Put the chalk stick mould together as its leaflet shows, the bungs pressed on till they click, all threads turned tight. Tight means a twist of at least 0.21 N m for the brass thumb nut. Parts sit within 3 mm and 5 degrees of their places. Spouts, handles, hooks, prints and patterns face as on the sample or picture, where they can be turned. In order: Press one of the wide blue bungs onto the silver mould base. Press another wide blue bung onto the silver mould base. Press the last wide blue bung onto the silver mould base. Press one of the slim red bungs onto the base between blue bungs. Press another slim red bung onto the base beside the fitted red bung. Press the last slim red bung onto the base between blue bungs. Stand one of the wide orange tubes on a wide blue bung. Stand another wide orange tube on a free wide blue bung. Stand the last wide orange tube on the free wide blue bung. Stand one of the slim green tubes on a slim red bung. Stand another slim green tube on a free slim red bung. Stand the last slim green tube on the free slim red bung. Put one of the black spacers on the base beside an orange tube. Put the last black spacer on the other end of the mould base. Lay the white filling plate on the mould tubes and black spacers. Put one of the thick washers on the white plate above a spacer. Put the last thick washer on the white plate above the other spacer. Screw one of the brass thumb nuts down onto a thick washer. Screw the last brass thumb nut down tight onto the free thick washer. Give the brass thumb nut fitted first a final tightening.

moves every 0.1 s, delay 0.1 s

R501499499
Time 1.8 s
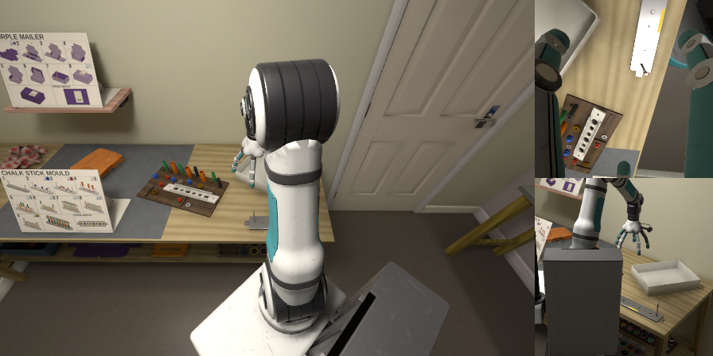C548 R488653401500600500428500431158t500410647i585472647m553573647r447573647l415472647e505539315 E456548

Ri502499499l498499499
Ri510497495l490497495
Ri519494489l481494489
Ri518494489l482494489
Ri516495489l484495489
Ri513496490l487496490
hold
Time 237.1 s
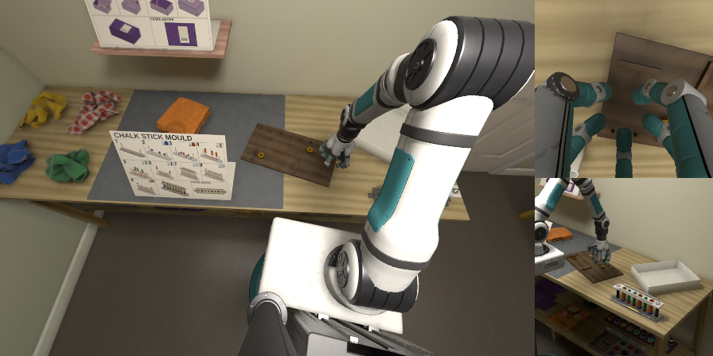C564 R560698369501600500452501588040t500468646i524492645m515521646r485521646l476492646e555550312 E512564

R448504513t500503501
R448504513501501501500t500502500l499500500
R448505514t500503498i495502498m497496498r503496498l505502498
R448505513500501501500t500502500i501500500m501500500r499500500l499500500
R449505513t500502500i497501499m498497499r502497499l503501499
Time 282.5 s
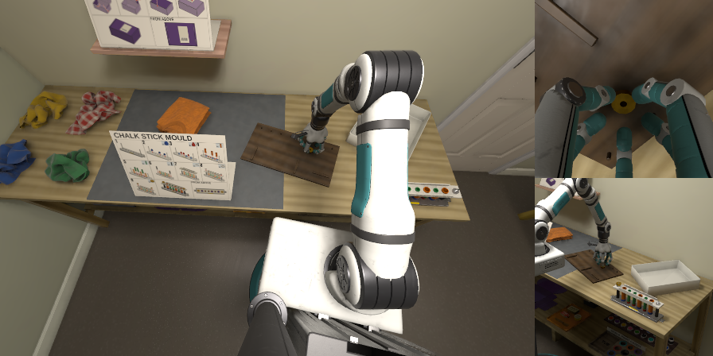C564 R548715395500600500557500582039t500472647i527491646m517522647r484523647l473491646e549573331 E512564

hold
hold
hold
R502498499
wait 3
R500506498
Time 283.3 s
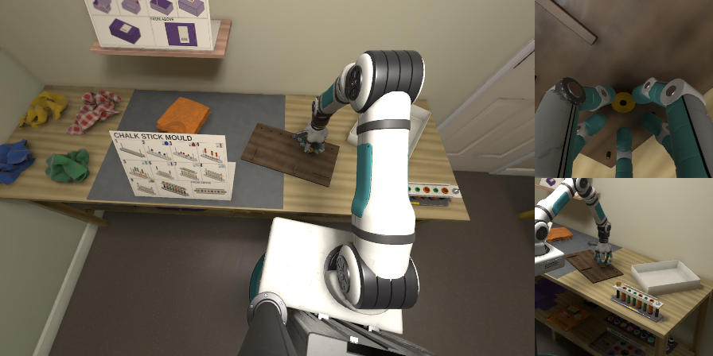C564 R549715395500600500557500582039t500472647i527491646m517522647r484523647l473491646e549573331 E512564

R500513498
R501514498
R501510499t500502500i499501500m499499500r501498500l501501500
R501505499t500505500i496502500m497496500r502496500l504502500
Rt500505500
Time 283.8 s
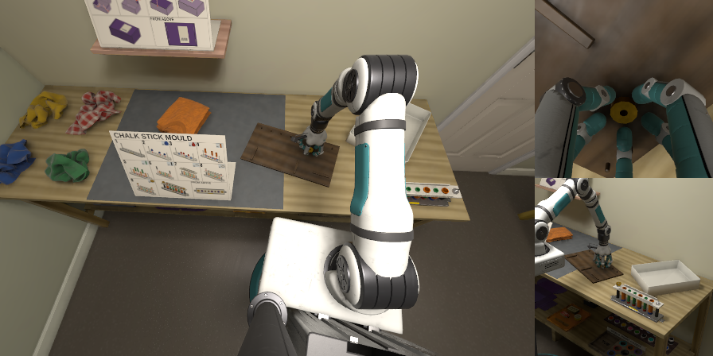C564 R549721395500600500557500582039t500472647i527491646m517522647r484523647l473491646e549576333 E512564

R500500499t500505500i496501500m497496500r503496500l504502500
Rt500505500i495501500m497496500r503496500l505501500
Rt500505500m497496500r503496500l505501500
Rt500505500i495502500m497496500r503496500l505501500
R501497499t500500499i495502500m499500500r500499500l501500500
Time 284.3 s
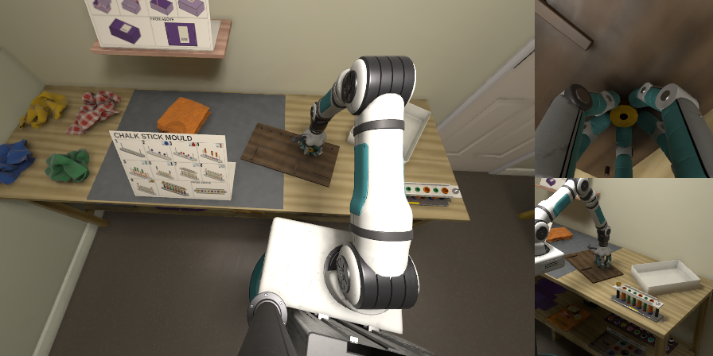C564 R548721395500600500557500582026t500480647i520493647m513517647r488517647l479493647e549577333 E512564

R503490498t500502499i499500500m498498499r501498499l502501499
R508482496500498500500t500506497i494502497m495493496r505493496l507503496
R521478490500494500500t500511495i489503493m491488492r509488492l513505493
R534479484500490500500t500513494i485505491m489485490r511486491l517506491
R544482480500487500500l516505492
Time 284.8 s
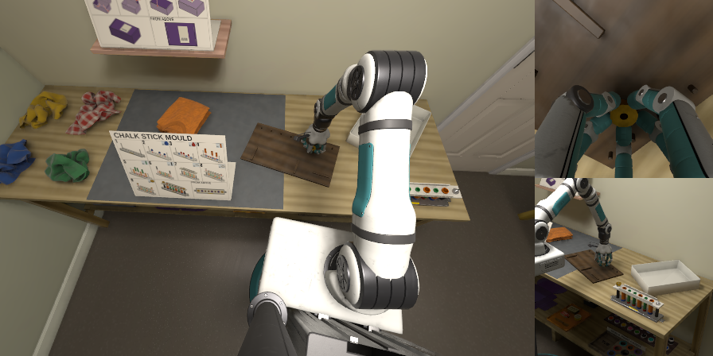C564 R553716393500600500553500584024t500481647i519494647m512517647r488516647l480493647e551572330 E512564

R548484478500485500500i486504492
R550486477500485500500r510486491l515506492
R550487477500485500500
R550488477500485499500
R550488477499485499500
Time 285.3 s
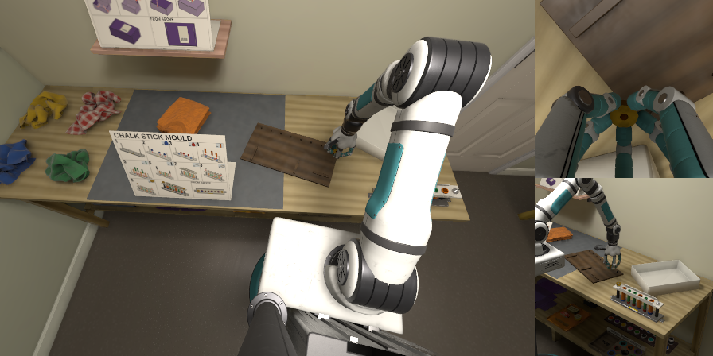C564 R577708382499600501530500595023t500481647i518495646m512516647r488516647l481494646e564563322 E512564

R550489477499485500500
R550490477500485500500
R550490477500484499500
R550490478500484499500
R550491478500485500500
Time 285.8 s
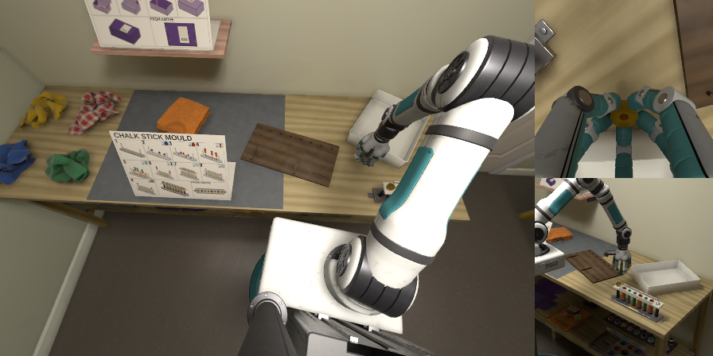C564 R604702370500600500502500600023t500481647i518495646m512516647r488516647l481494646e577558314 E512564

R550491477500485500500
R550491477500484499500
R549491477500484499500
R549492477499485499500i486502492m489487491l514506492
R550493477499485499500
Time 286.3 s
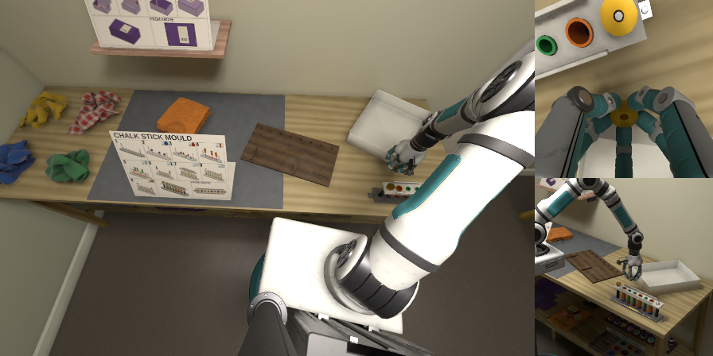C564 R630698359500600501473499596023t500481647i518495646m512516647r488516647l481494646e589558306 E512564

R550493477500484500500
R550493478500484500500
R550493478500485499500
R549494477500485499500
R549495477500485499500
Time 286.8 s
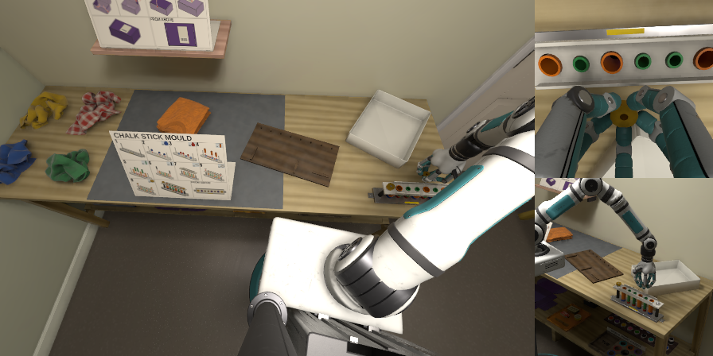C564 R657695347499600500447500585023t500481647i518494646m512516647r488516647l481494646e601562299 E512564

R547497478500485499500
R541498481500487499500
R533500484500489500500
R524502489500492500500
R515504493500495499500
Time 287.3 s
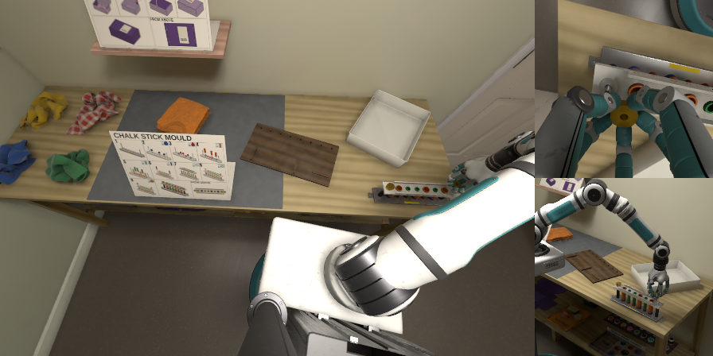C564 R680694336499600500427499569023t500481647i518494646m512516647r488516647l481494646e611569294 E512564

R506502496
hold
hold
hold
hold
hold
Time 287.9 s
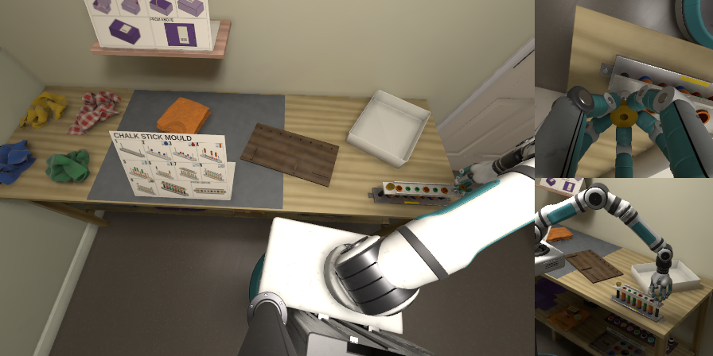C564 R685695335500600500424500565023t500481647i518494646m512516647r488516647l481494646e614572293 E512564

R498499500
R497499500
hold
Rm488488491r511486491l514507492
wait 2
R499501499
R500503499
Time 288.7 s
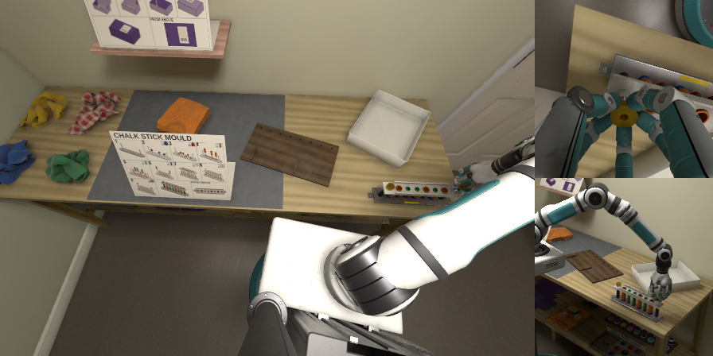C564 R684695335500600500424500565023t500482647i518494646m512516647r488516647l481494646e613572294 E512564

R500504499500503500500
R499502499500506500500
R499501499500509500500
R499501499500510500500
R499501500500507500500
